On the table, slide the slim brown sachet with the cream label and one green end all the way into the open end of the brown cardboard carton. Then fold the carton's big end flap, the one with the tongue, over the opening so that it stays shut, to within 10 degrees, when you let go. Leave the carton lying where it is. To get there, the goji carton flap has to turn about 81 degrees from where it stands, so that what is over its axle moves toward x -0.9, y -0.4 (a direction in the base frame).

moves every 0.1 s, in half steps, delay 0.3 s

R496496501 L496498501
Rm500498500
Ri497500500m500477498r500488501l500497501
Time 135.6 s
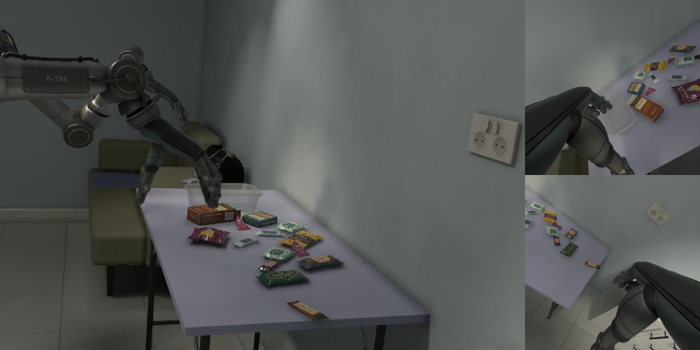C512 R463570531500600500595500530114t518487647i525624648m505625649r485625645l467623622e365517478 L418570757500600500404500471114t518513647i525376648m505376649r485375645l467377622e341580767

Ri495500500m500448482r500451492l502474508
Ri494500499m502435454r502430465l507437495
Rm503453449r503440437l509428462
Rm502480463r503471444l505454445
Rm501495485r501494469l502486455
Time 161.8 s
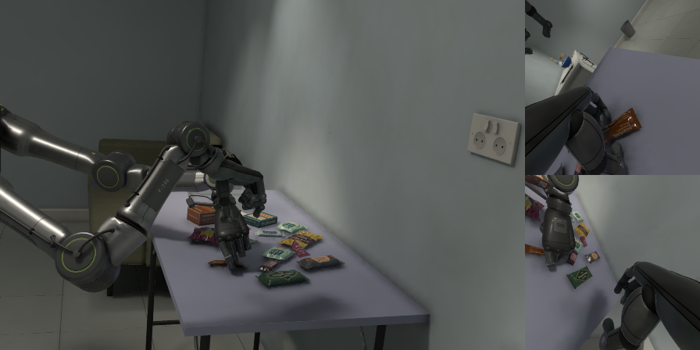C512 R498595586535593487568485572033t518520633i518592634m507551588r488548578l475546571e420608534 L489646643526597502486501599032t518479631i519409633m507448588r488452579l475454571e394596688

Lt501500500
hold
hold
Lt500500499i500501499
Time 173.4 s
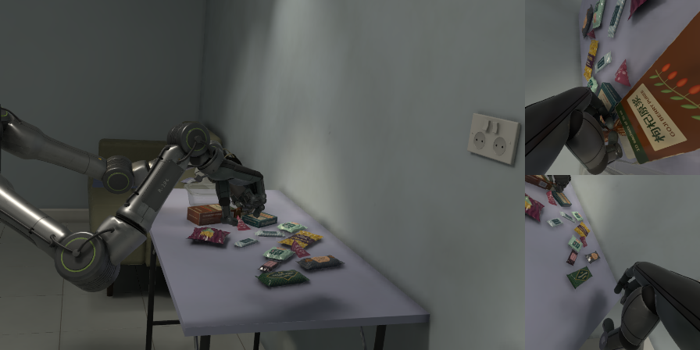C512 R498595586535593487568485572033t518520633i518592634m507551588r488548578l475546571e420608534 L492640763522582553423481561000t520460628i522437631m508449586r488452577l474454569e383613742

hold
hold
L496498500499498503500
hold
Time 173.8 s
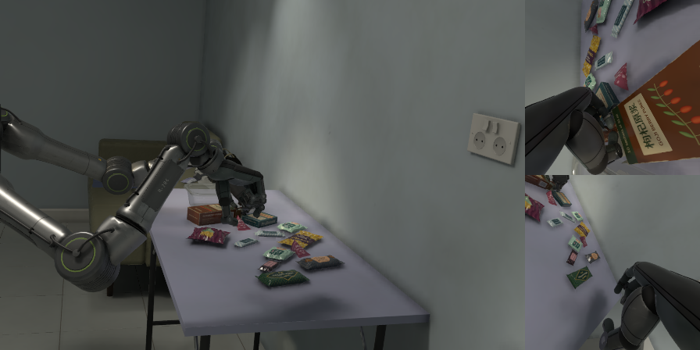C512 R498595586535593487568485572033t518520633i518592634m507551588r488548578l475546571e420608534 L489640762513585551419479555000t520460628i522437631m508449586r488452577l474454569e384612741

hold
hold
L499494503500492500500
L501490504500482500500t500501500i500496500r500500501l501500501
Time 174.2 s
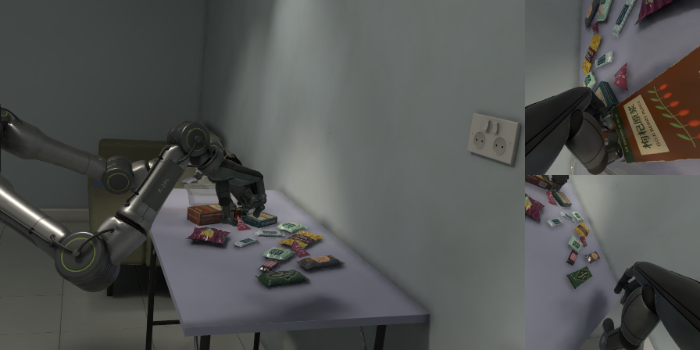C512 R498595586535593487568485572033t518520633i518592634m507551588r488548578l475546571e420608534 L488640762510586551418478553000t520460628i522437631m508449586r488452577l474454569e384611741

L503488501500472500500t500507500i499486500m500500502r500500502
L503488501500464500500t500511500i498481499l500500502
L500490500501462497500t500511500i498483498l500500501
L500490500501462497500
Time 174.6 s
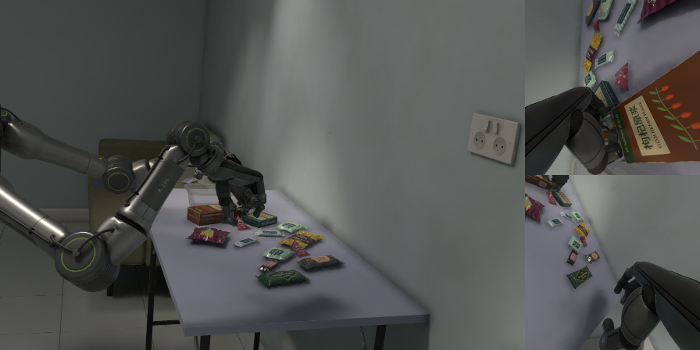C512 R498595586535593487568485572033t518520633i518592634m507551588r488548578l475546571e420608534 L488640762507586551416478549002t520461629i522435631m508448587r488452577l475454570e385610740

L500490500502466499500t499502500i499497500
L500490500500472500500
hold
L496496501500488500500
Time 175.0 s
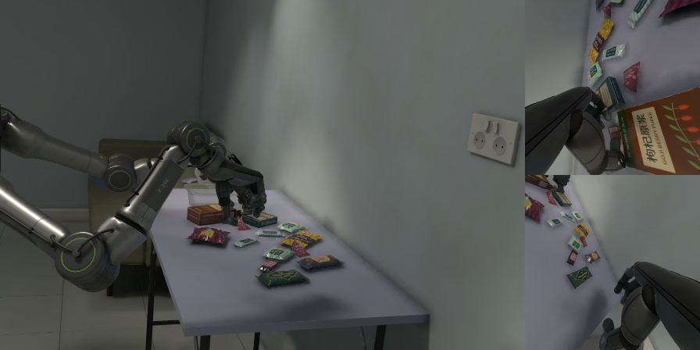C512 R498595586535593487568485572033t518520633i518592634m507551588r488548578l475546571e420608534 L489639763499586551408479534022t520473629i520416629m508449588r488452578l474454571e386609737

L497488499502482499500
L499478498502472499500
L501468497502462499500
L501464497500456500500
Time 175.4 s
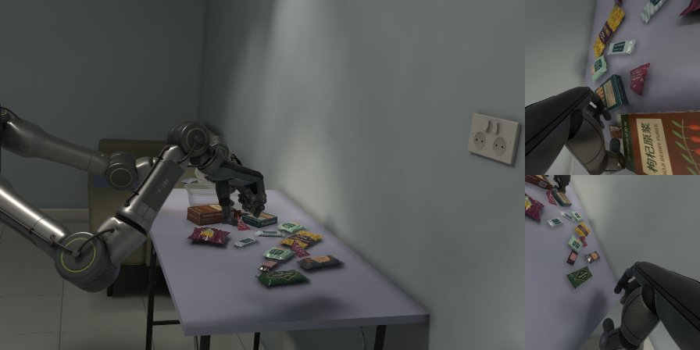C512 R498595586535593487568485572033t518520633i518592634m507551588r488548578l475546571e420608534 L489638762492586551405478522022t519472629i520416630m508449588r488452578l474454571e388606735

L499464498500452500500
L496462500499452498500
L489462500497454499500
L478462500495458498500
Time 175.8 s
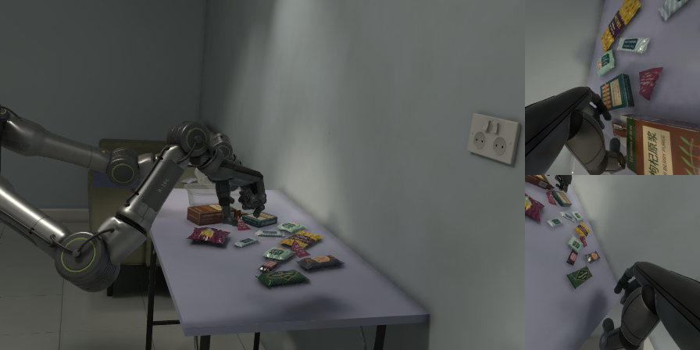C512 R498595586535593487568485572033t518520633i518592634m507551588r488548578l475546571e420608534 L489634762482586549402478503022t519472629i520416630m508449588r488452578l474454571e392598731

L460468496490462495500
L442472494485466495500
L426478491480468492500
L417480490478470493500
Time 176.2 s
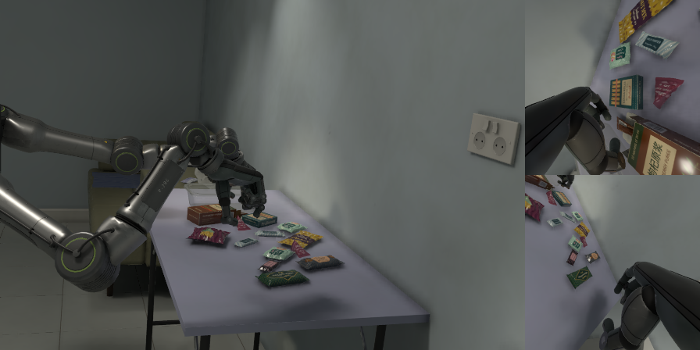C512 R498595586535593487568485572033t518520633i518592634m507551588r488548578l475546571e420608534 L487629761472587541404479480022t519472629i520416630m508449588r488452578l474454571e394591729

L413482490476470494500
L415482489478472493500
L435486492483480496500
hold
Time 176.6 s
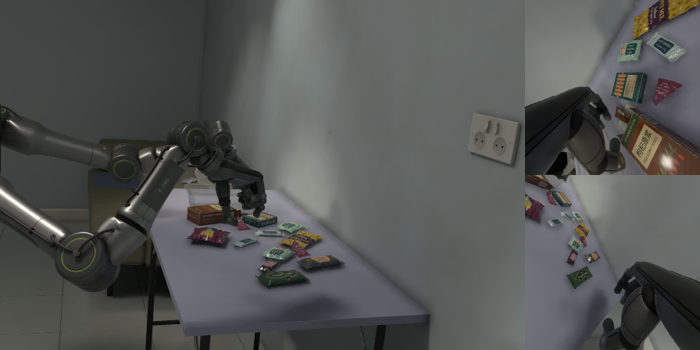C512 R498595586535593487568485572033t518520633i518592634m507551588r488548578l475546571e420607534 L477626759470591528408481466022t519472629i520416630m508449588r488452579l474454571e389603734

L482496498494496502500
hold
hold
hold
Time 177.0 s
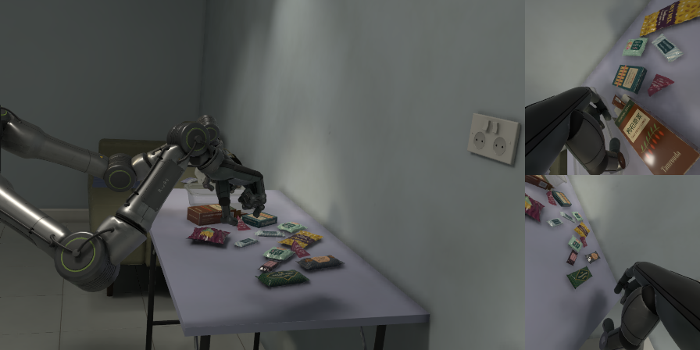C512 R498595586535593487568485572033t518520633i518592634m507551588r488548578l475546571e420608534 L468624758471594517411481458022t519472629i520416630m508449588r488452579l474454571e386609737

hold
L496498501
L497498503
L500498504
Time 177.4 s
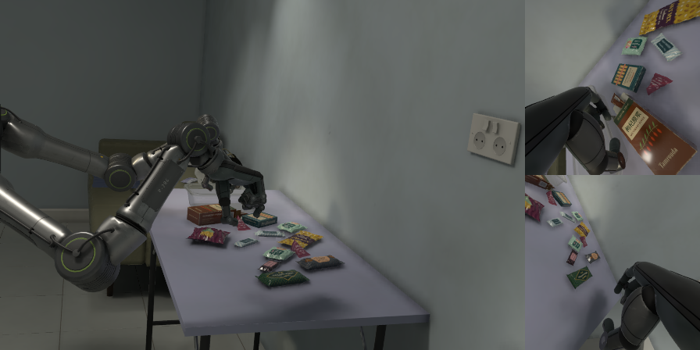C512 R498595586535593487568485572033t518520633i518592634m507551588r488548578l475546571e420608534 L468624757470594516412479458022t519472629i520416630m508449588r488452579l474454571e387608737

hold
hold
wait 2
Lt501501501i500499502
Lt501506509i498491511
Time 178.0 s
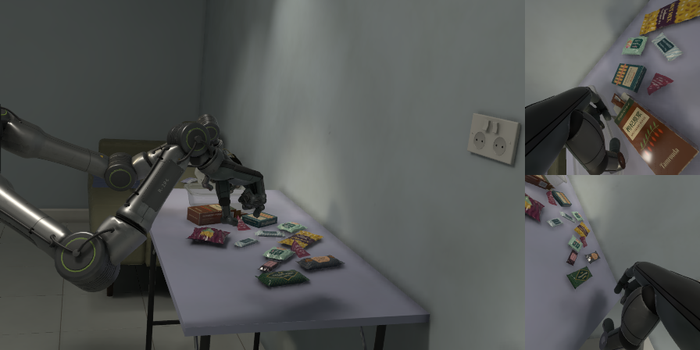C512 R498595586535593487568485572033t518520633i518592634m507551588r488548578l475546571e420608534 L468624758470594516412479458022t519472629i520416630m508449588r488452579l474454571e387608737

Lt501521518i497476518
Lt499532517i498468515
Lt500533509i500475507
Lt498520501i502488501
Li501494499
Lt498503499
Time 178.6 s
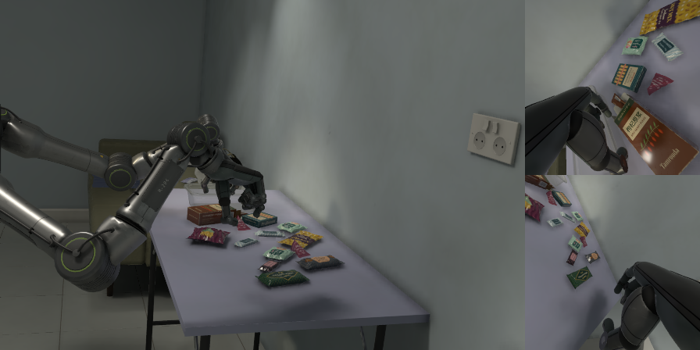C512 R498595586535593487568485572033t518520633i518592634m507551588r488548578l475546571e420608534 L468624758470594516412479458054t520492646i517392648m508449588r488452579l474454571e387608737

Li500497499
hold
hold
hold
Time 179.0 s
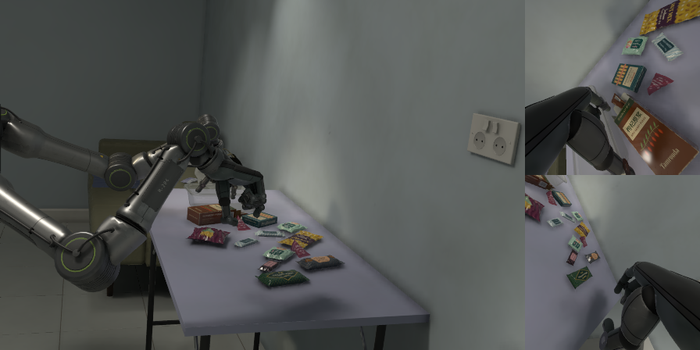C512 R498595586535593487568485572033t518520633i518592634m507551588r488548578l475546571e420608534 L468624758470594516412479458083t518513647i518376648m508449588r488452579l474454571e387608737

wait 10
L496512501503500501500
L495524504505500502500
L494536507507502502500
L493538509507502502500
L491532510505502502500
L489526511
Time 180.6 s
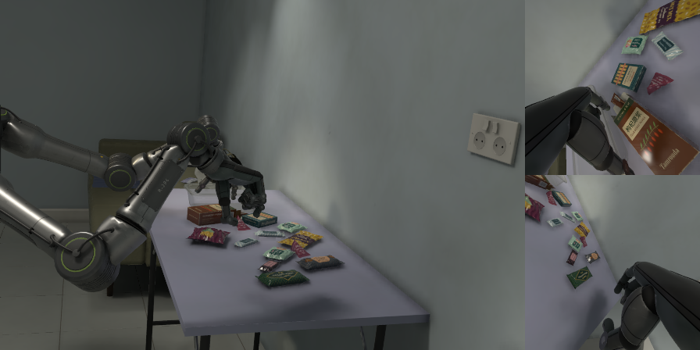C512 R498595586535593487568485572033t518520633i518592634m507551588r488548578l475546571e420608534 L468626758469593518412479458083t518513647i518376648m508449588r488452579l474454571e386610737

L490518508
hold
hold
hold
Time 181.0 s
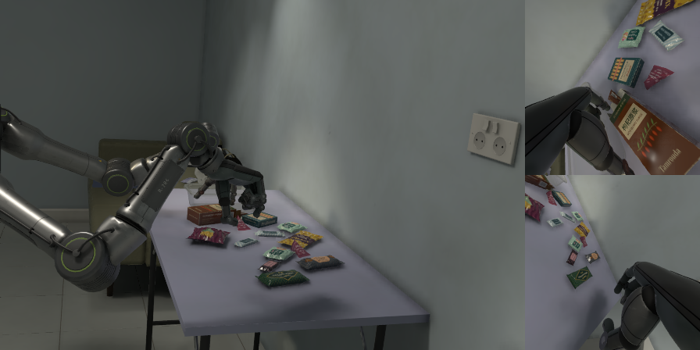C512 R498595586535593487568485572033t518520633i518592634m507551588r488548578l475546571e420608534 L467631760468593521412479458083t518513647i518376648m508449588r488452579l474454571e385613736

hold
hold
L498498501
hold
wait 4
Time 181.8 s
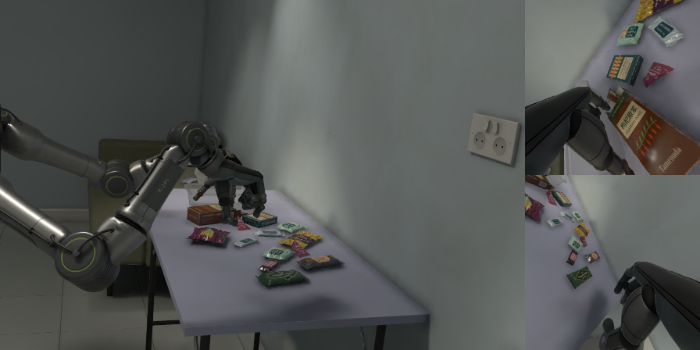C512 R498595586535593487568485572033t518520633i518592634m507551588r488548578l475546571e420608534 L467632760468592521412479458083t518513647i518376648m508449588r488452579l474454571e385614736

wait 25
L495498504
L494498507
hold
hold
L495498504
hold
hold
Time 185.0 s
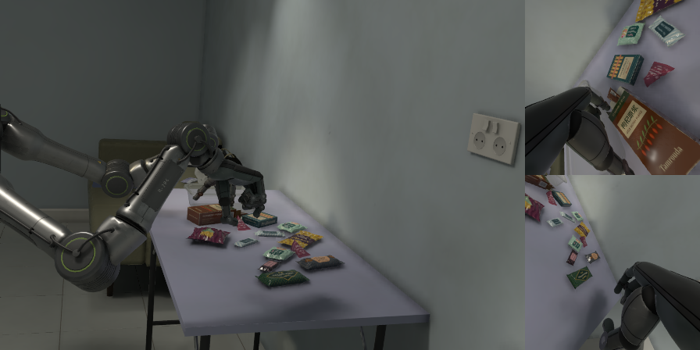C512 R498595586535593487568485572033t518520633i518592634m507551588r488548578l475546571e420608534 L466632760468592521412479458083t518513647i518376648m508449588r488452579l474454571e384614737

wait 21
L496498501
hold
hold
hold
hold
hold
hold
hold
hold
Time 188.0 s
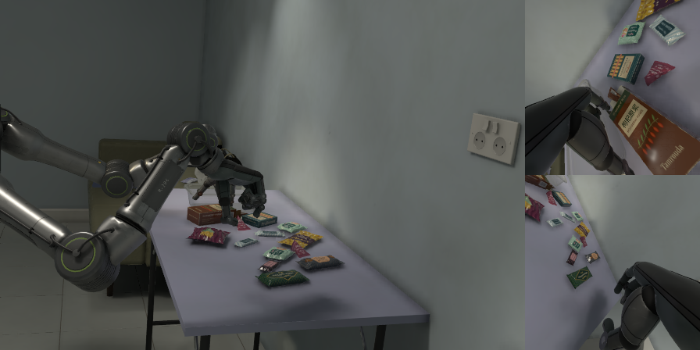C512 R498595586535593487568485572033t518520633i518592634m507551588r488548578l475546571e420608534 L466632761468592521412479458083t518513647i518376648m508449588r488452579l474454571e384614737

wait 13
L497498503
hold
hold
hold
L496498501
hold
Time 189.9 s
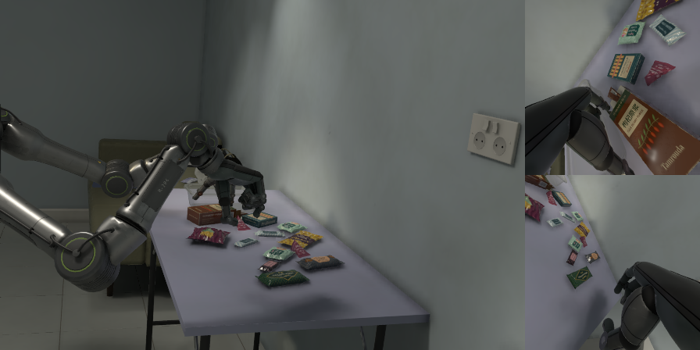C512 R498595586535593487568485572033t518520633i518592634m507551588r488548578l475546571e420608534 L466632761468592521412479458083t518513647i518376648m508449588r488452579l474454571e384614737

hold
hold
hold
hold
hold
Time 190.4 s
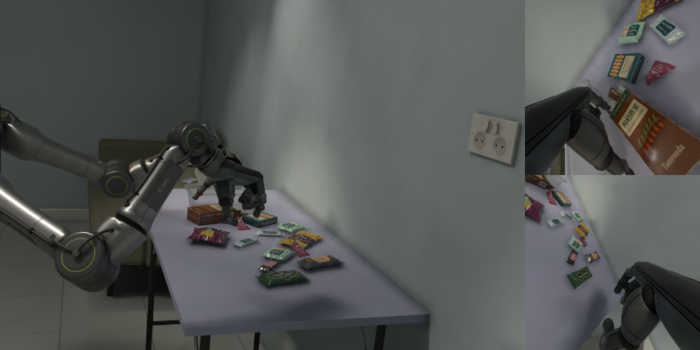C512 R498595586535593487568485572033t518520633i518592634m507551588r488548578l475546571e420608534 L466632761468592521412479458083t518513647i518376648m508449588r488452579l474454571e384614737

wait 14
Rt502500501i500501500
Rt524511504i500514503m500501512r500500502
Rt551534498i503544502m498520545r499503529l500499512
Rt561558481i505561493m497576559r494542562l494514540
Rt542573463i509557482m498617529r489603549l483559551
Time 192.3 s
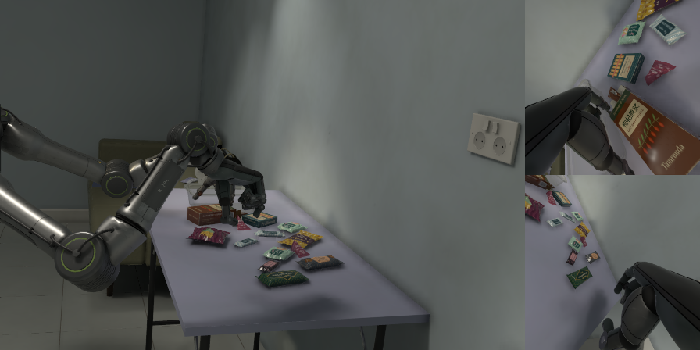C512 R498595586535593487568485572034t519520633i518592635m507551588r488548579l475546571e420608534 L466632761468592521412479458083t518513647i518376648m508449588r488452579l474454571e384614737

Rt504572456i510531484m500609487r491615511l476594521
Rt484549469i508514489r497579480l482584491
Rt480526484i505508492l493545479
Rt489508497m501506495r501511489l500513489
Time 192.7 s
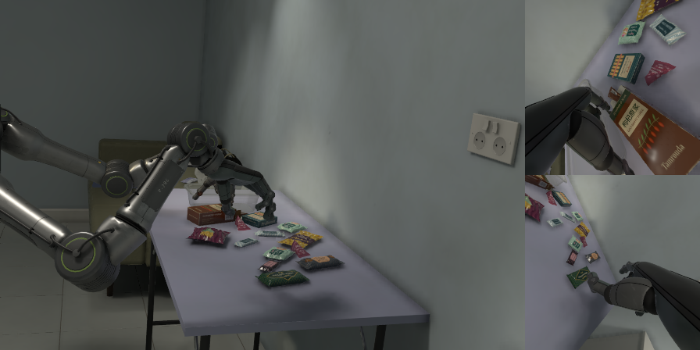C512 R498596586534593487568485572046t587598603i527663623m504661639r478639640l458599625e420608534 L466632761468592521412479458083t518513647i518376648m508449588r488452579l474454571e384614737

Rt495503500l501504496
Rt497500502m500501499
Rt499500500
hold
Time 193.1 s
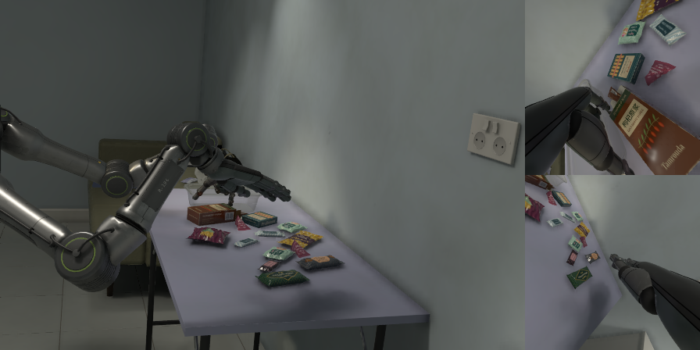C512 R498595586535593487568485572035t568623588i532670616m505683621r479671618l453645603e420608534 L466632761468592521412479458083t518513647i518376648m508449588r488452579l474454571e384614737

hold
hold
hold
hold
hold
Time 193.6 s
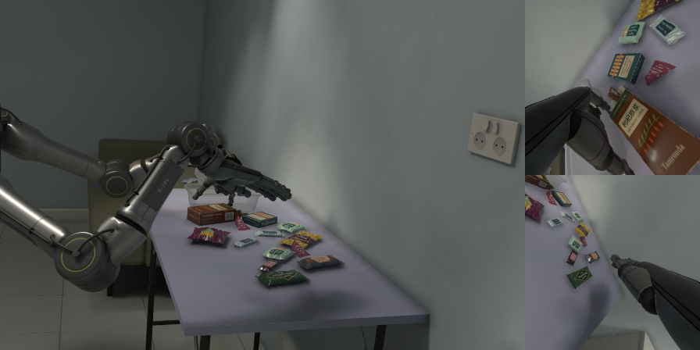C512 R498595586535593487568485572035t566623588i532671615m505683621r479672616l453646601e420608534 L466632761468592521412479458083t518513647i518376648m508449588r488452579l474454571e384614737

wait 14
R475508537505496507500 L506498493
R453520573507492514500 L516498485502500499500
R433530606512486521500 L527498481
R425534620513486523500 L534498483504502499500
R424534622514484525500 L539498490506502498500
R422534623514484525500 L543500495509502496500
R422536623514484525500 L545502500509502495500
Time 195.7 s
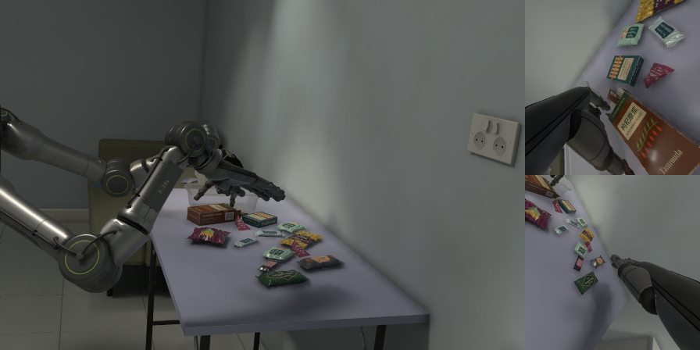C512 R491599596529595492566487574035t566623588i532671615m505683621r479672616l453646601e421612541 L469632759468592521412479458083t518513647i518376648m508449588r488452579l474454571e386611735

R422536623514484525500 L544504503511502494500
R422536623514486525500 L531502503
R423536625514484527500
R423536625516484526500
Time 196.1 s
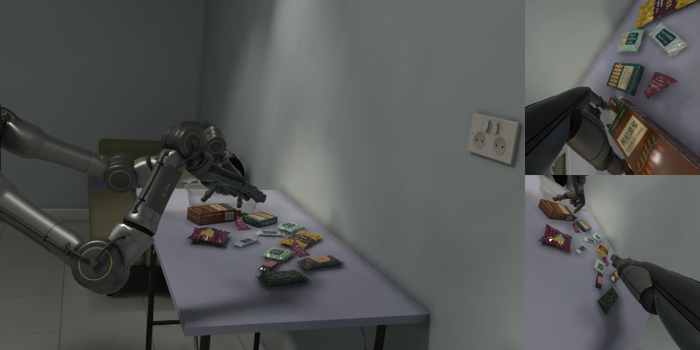C512 R479605615517599500561490579035t566623588i532671615m505683621r479672616l453646601e423619555 L476632758469592525411481458083t518513647i518376648m508449588r488452579l474454571e389606731

R423536625514484527500
R422538623515486524500
R422538623514486525500
R422538623515486524500
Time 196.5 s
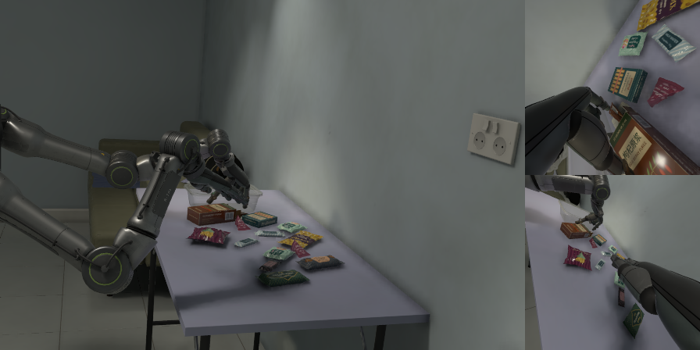C512 R467611634503600508556491583035t566623588i532671615m505683621r479672616l453646601e421627571 L479633759470591528411484458083t518513647i518376648m508449588r488452579l474454571e390604730

R422538623514484525500
R422538623514484525500
R422538623514484525500
R423540625515484524500
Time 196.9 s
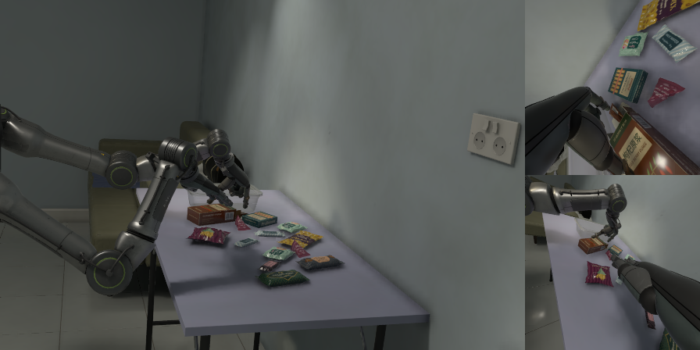C512 R455617653489598515550492586035t566623588i532671615m505683621r479672616l453646601e416635588 L479633759471592528411484458083t518513647i518376648m508449588r488452579l474454571e390604730

R425540624515486524500
R428542621515486522500
R431542618512486521500
R441548610511488517500
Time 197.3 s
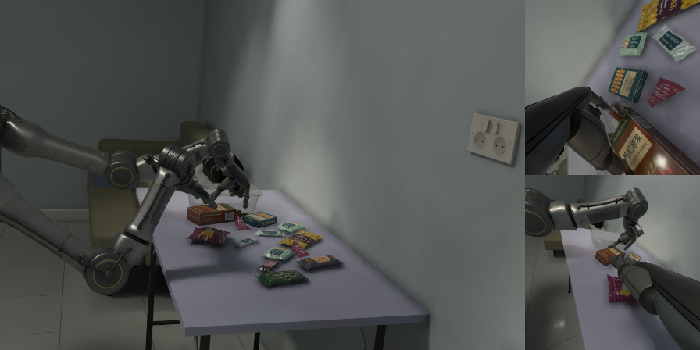C512 R443623672475595520544493590035t566623588i532671615m505683621r479672616l453646601e408641605 L479633759471592528411484458083t518513647i518376648m508449588r488452579l474454571e390604730

R451554604509490514500
R461560596505492509500
R470560586504494505500
R478544562
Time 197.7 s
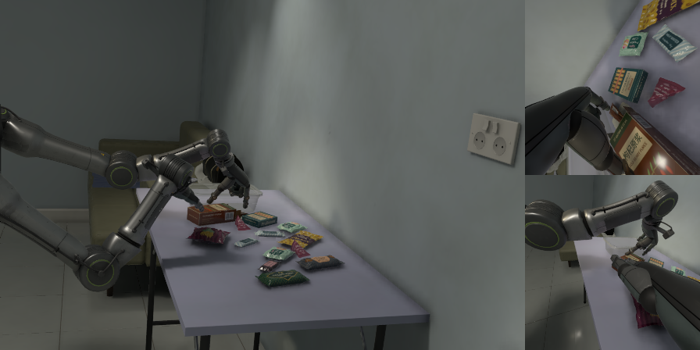C512 R433630690463590523538492592035t566623588i532671615m505683621r479672616l453646601e398645619 L479633759471592528411484458083t518513647i518376648m508449588r488452579l474454571e390604730

R487526535
hold
hold
hold
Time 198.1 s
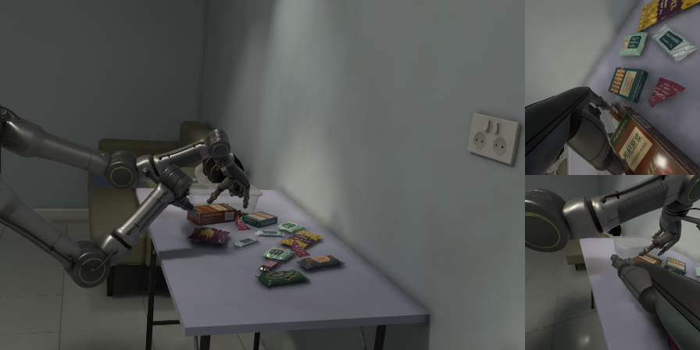C512 R428639703459588524535492593035t566623588i532671615m505683621r479672616l453646601e391647627 L479633759471592528411484458083t518513647i518376648m508449588r488452579l474454571e390604730

hold
hold
hold
R499498498 L499496496
R500498496
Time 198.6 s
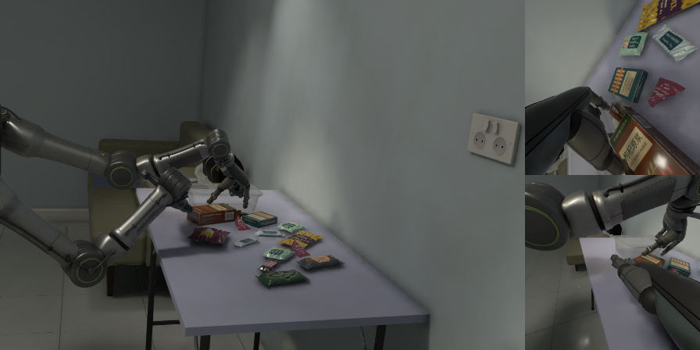C512 R428639704459588524535491593035t566623588i532671615m505683621r479672616l453646601e390647627 L479633759471592528411484458083t518513647i518376648m508449588r488452579l474454571e390604730

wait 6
Lt500502499
Lt499508497
Lt499508497
hold
Lt500505498
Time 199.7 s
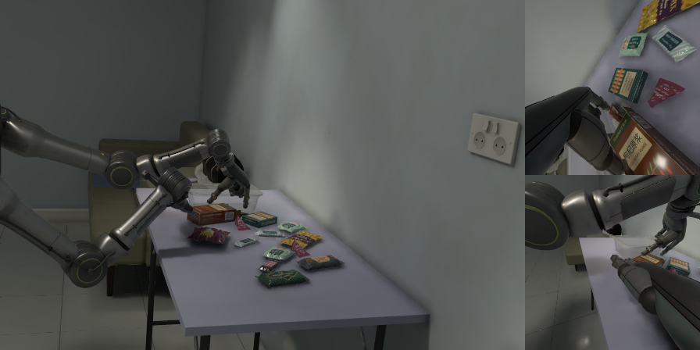C512 R428639703459588524535491593035t566623588i532671615m505683621r479672616l453646601e390647627 L479633759471592528411484458083t518513647i518376648m508449588r488452579l474454571e390604730

Lt501505498
Lt502506498
Lt500507497
Lt498505497
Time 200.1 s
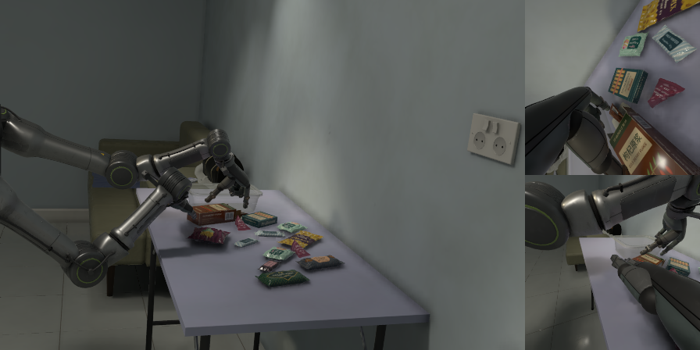C512 R428639703459588524535491593035t566623588i532671615m505683621r479672616l453646601e390647627 L479633759471592528411484458094t517524643i518376648m508449588r488452579l474454571e390604730

Lt498503498
Lt498502499
Lt499504498
hold
Lt500502499
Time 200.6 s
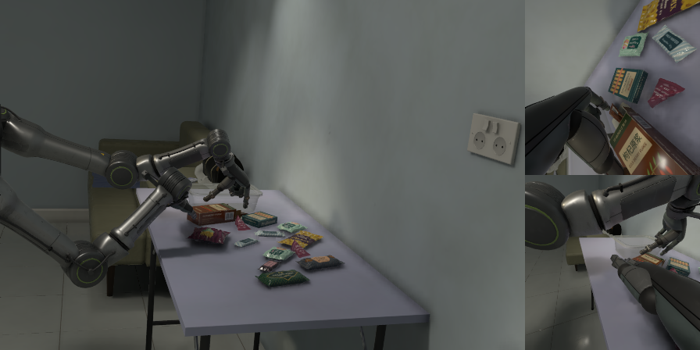C512 R428639703459588524535491593035t566623588i532671615m505683621r479672616l453646601e390647627 L479633759471592528411484458100t517530640i518376648m508449588r488452579l474454571e390604730

L500498500503500501500t500503498
R499502503 L507502506510508505500t500503498
R498506507501502502500 L514508514519518510500
R497508510499504503500 L518514521526526514500t500503498
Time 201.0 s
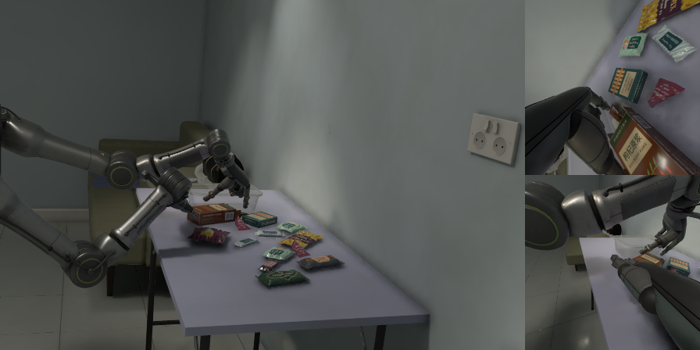C512 R428639703459588524535491593035t566623588i532671615m505683621r479672616l453646601e390647627 L479633759471591528411484458100t516531639i518376648m508449588r488452579l474454571e390604730

R497510510499506503500 L520518525529528515500t499503498
R498508511498506501500 L517518523524524512500t499503498
R498510511500506500500 L512518521519522510500t500503498
R498510511500506500500 L506518517510518509500t500502499
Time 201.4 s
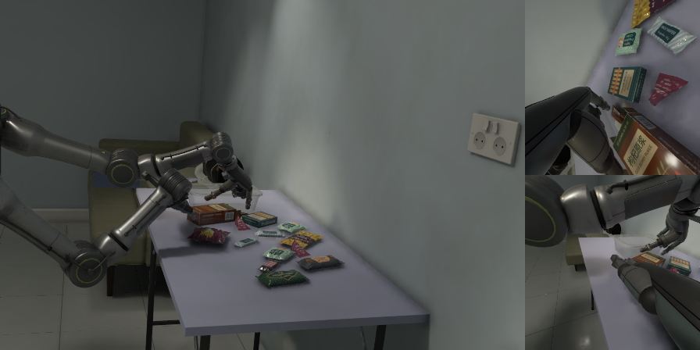C512 R428641705458588524537492593035t566623588i532671615m505683621r479672616l453646601e389648628 L482634762469586540408483465104t516535637i518376648m508449588r488452579l474454571e392601728

R498510511501506502500 L500520513504516511500
L491512505499508509500
L486504497496502506500
L479498489494496502500t500501500
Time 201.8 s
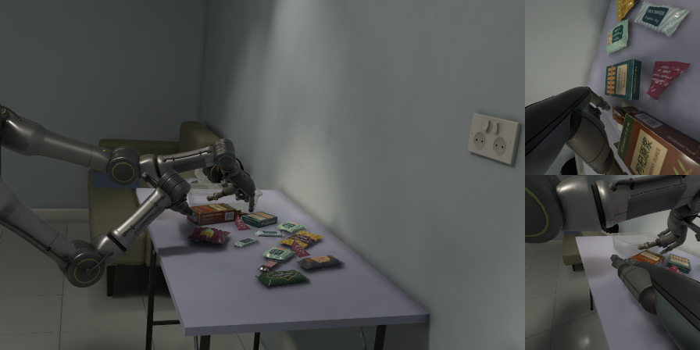C512 R428643707459587525540492591035t566623588i532671615m505683621r479672616l453646601e387648629 L484637766468581550406479474106t515536636i518376648m508449588r488452579l474454571e392599727

R497498499 L477496485492494501500
L475496484490492502500
L477494483486490503500t499503498
L477492483484490504500t499503498
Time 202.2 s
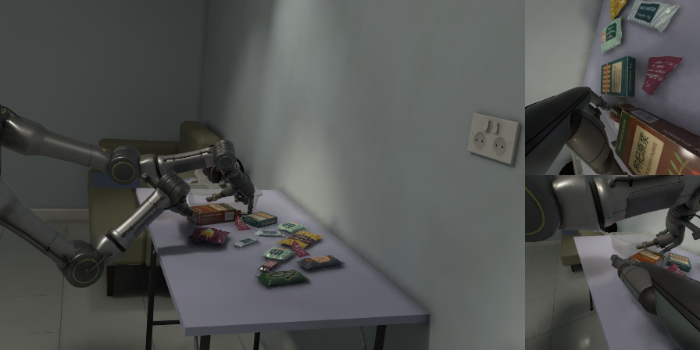C512 R428643707459587526541492591035t566623588i532671615m505683621r479672616l453646601e387648630 L482638765466581548406476474101t516531639i518376648m508449588r488452579l474454571e392601728

L478490482482488504500t499503498
L478490481482488504500t500502499
L478490482483488506500t500503498
L478490481483490506500
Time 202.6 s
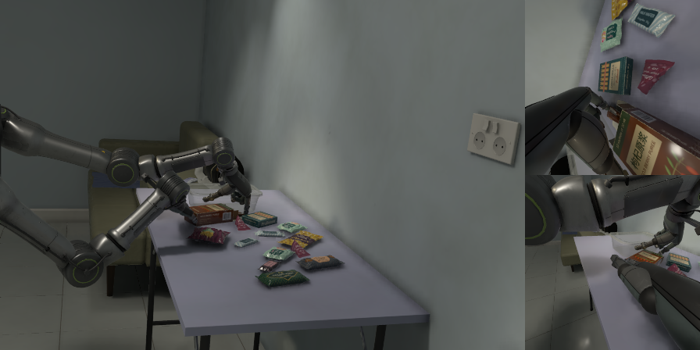C512 R428643707459587526541492591035t566623588i532671615m505683621r480672616l453646601e387649630 L479638762463584540408473472103t515533638i518375647m508449588r488452579l474454571e391601729

L478490482483490506500
L477490483483490506500t500501499
L479490484483490506500t500501499
L482492487
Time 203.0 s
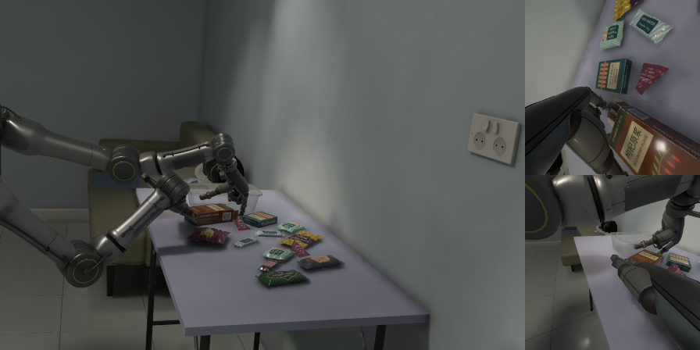C512 R428643707459587526541492591035t566623588i532671615m505683621r480672616l453646601e387649630 L476637760459586531410468469106t515536636i518375648m508449588r488452579l474454571e392599730

hold
L492496495496498501500t500501500
L495496498
hold
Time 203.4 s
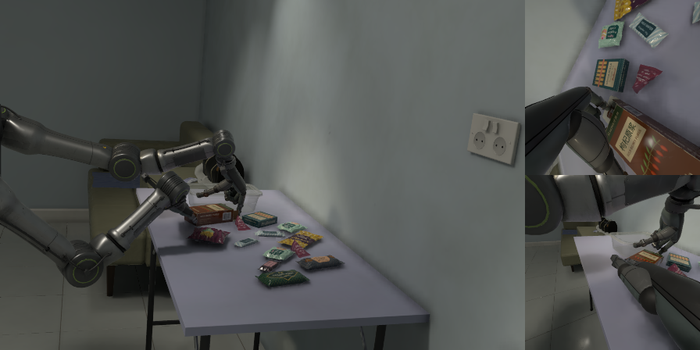C512 R428643707459587526541492591035t566623588i532671615m505683621r480672616l453646601e387649630 L473636757455587523413463468107t515537635i518376648m508449588r488452579l474454571e392598731

Lt500501500
Lt502478510
hold
hold
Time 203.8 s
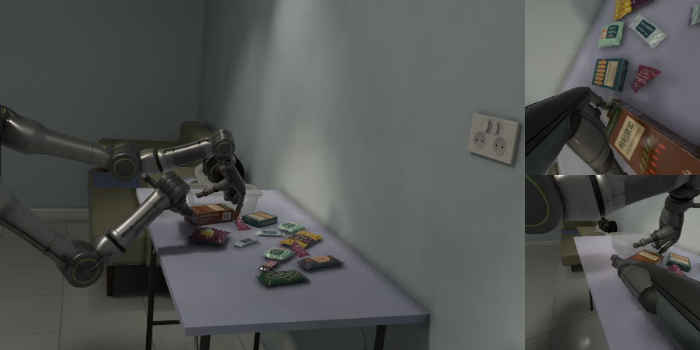C512 R428643707459587526541492591035t566623588i532671615m505683621r480672616l453646601e387649630 L473636757455587521413463468104t516534637i518376648m508449588r488452579l474454571e392597731

hold
hold
hold
Rr499501500
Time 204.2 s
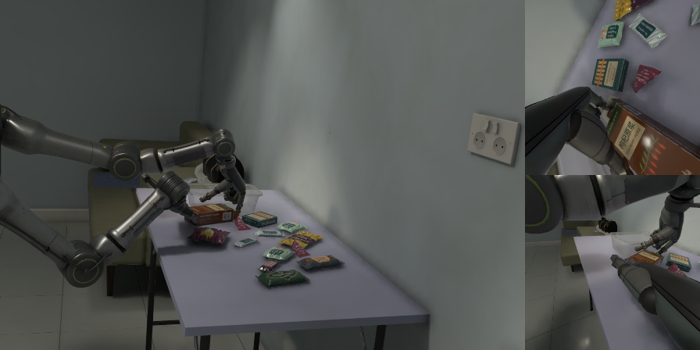C512 R428643707459587526541492591035t566623588i532671615m505683621r480672616l453646601e387649630 L473636757455587521413463468084t518514646i518376648m508449588r488452579l474454571e392597731

hold
Rr499500500
hold
Rr500500499
L497498497t500495502i500508502
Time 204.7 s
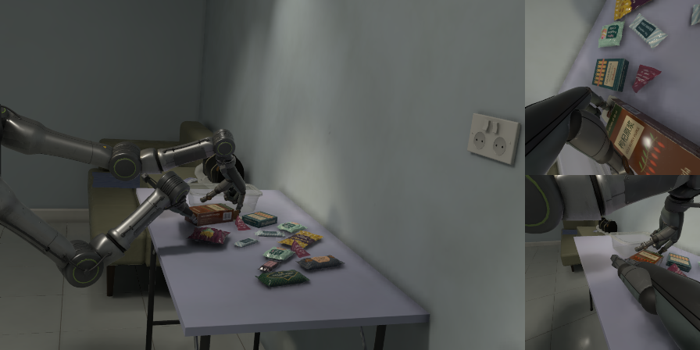C512 R428643707459587526541492591035t566623588i532671615m505683621r479672617l453646601e387649630 L473636757455587521413463468084t518513646i518376648m508449588r488452579l474454571e392597731

L495496493499496503500t500491502i500511502
L495496491497494503500t500489501i500513501
L494496489495492504500t500490500i500512500
L491496488493494505500i500511500
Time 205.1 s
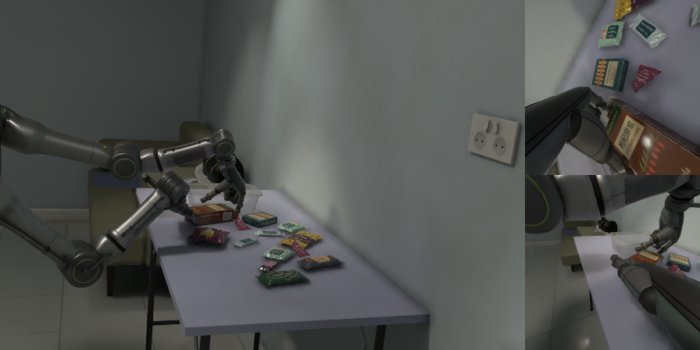C512 R428643708459587526541492591035t566623588i532671615m505683621r479672616l453646601e387649630 L473636757455587521413462468076t518509648i518382649m508449588r488452579l474454571e392597731

L489498489493494505500i500504500
L489498489493494505500t500512498i500504500
L491500488495494504500t500500501i500506500m500500499
L491500488495494504500t500500499i500500499m499500500
